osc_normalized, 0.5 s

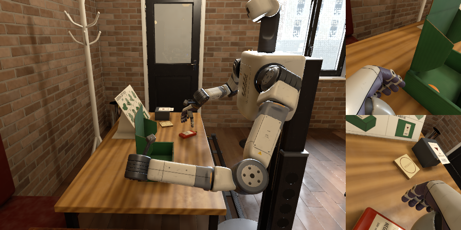R 356 -362 891, 0 0 -100, 59 -81 0, 82, tips 15 -2 125, 21 95 126, 3 96 126, -13 96 122, -27 95 107. L 531 236 917, -44 -58 -69, -83 55 6, 81, tips 15 1 124, 21 -95 126, 4 -95 125, -13 -96 122, -27 -93 108. Base. Camera 418 993 1413, 2 -94 -33, -100 -2 0

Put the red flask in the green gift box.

[0.007, 0.006, -0.171, 0.000, 0.000, 0.000, -0.58, -0.001, 0.013, 0.000, 0.000, -0.019, 0.003, 0.006, -0.026, 0.000, 0.000, -0.024, 0.000, 0.001, -0.014, 0.010, 0.000, 0.000, 0.000, 0.000, 0.000, 0.000, -0.70, 0.000, 0.000, 0.000, 0.000, 0.000, 0.000, 0.000, 0.000, 0.000, 0.000, 0.000, 0.000, 0.000, 0.000, 0.000, 0.000, 0.000, 0.000]
